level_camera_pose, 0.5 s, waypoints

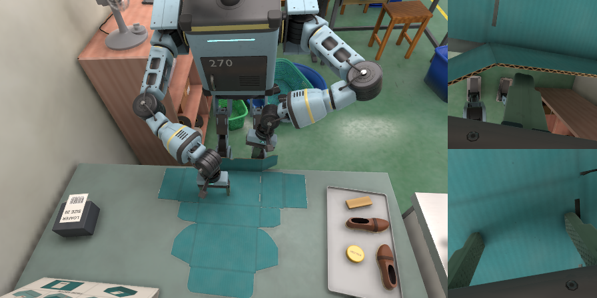R -118 925 498, 0 100 0, -99 0 10, 90. L 44 877 626, -29 95 -14, -95 -27 14, 0. Base. Camera 1280, -7 79 61, 100 9 0
R470731374500600500401500510090 L511719407471595486405473514000 B500500500

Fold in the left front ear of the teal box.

R470734375500600500400500510090 L519726413490597480401491510000
